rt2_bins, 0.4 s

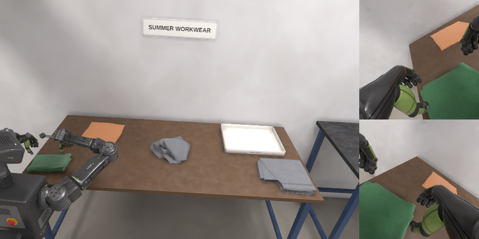R 483 -17 112, 5 18 -98, 98 18 8, 49, tips 15 15 124, 21 79 125, 4 79 125, -13 79 121, -28 81 109. L 456 160 113, 10 -16 -98, -99 -12 -8, 49, tips 15 -15 124, 21 -79 125, 4 -79 125, -13 -79 121, -28 -82 109. Base. Camera -759 -790 1154, 85 5 -52, 8 -100 5

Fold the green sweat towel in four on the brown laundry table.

0 150 137 114 124 138 123 136 128 128 128 128 128 129 128 127 128 128 126 128 128 127 128 128 128 128 128 128 128 124 128 128 128 128 128 128 128 128 128 128 128 128 128 128 128 128 128 128
